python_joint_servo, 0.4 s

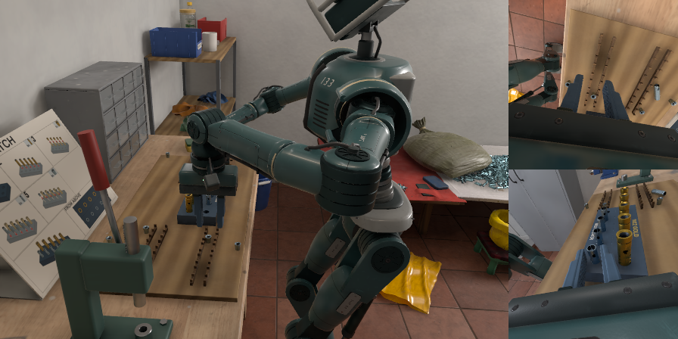R joints 55 42 -78 88 -35 57 -95, 414 -28 59, -25 93 -26, 97 26 0, 23. L joints 98 77 -95 120 -87 91 -48, 371 336 134, 0 0 -100, 100 -1 0, 32. Torso joints 428. Base. Camera 252 1066 598, 4 -90 -42, -100 -5 3
right.servo_j([0.965, 0.730, -1.368, 1.541, -0.617, 0.987, -1.661])
right.gripper.move(0.023)
left.servo_j([1.705, 1.342, -1.656, 2.093, -1.517, 1.596, -0.832])
left.gripper.move(0.032)
torso.move(0.428)
base.move(0.000, 0.000, 0.000)

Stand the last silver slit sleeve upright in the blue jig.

right.servo_j([0.998, 0.788, -1.361, 1.571, -0.619, 1.023, -1.625])
left.servo_j([1.665, 1.307, -1.644, 1.996, -1.506, 1.487, -0.821])
